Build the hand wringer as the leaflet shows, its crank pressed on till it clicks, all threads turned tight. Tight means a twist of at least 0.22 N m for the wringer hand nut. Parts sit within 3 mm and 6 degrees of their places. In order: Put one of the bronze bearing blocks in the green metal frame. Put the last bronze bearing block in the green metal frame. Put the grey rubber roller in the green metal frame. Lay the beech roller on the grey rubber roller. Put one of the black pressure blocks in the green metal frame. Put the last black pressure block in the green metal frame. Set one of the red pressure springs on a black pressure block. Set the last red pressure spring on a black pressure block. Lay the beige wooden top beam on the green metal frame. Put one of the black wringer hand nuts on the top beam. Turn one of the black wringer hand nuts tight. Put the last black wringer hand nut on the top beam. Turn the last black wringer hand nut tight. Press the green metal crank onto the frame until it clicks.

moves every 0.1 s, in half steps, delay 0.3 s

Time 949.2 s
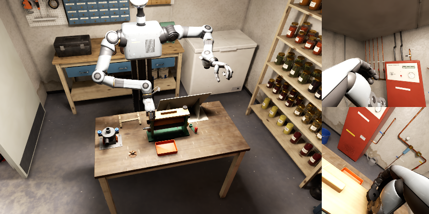C542 R484763517500600501510501401025t516526623i525568624m506566624r486543556e391713564 L596686523504557418428558537044t517484623i526423625m506423625r487460567e589669660

Rm500497499
Ri499494498
Rt503507499i500497500m500499500
R509500497498496501500t499500500i500500501m500500501
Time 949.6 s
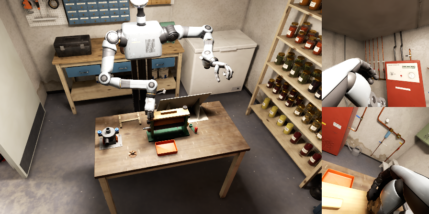C542 R484763517501600501482501402025t516526623i525568625m506566624r486543556e401718566 L596686523504557418428558537044t517484623i526423625m506423625r487460567e589669660

Rt500499500i500501500m500501500
R508500497500494500500t500499500i500502500m500502500 L501502497
R506500498501494502500t501499499i500503499m500502499
R504500499501494502500t501498500i500503500m500502500
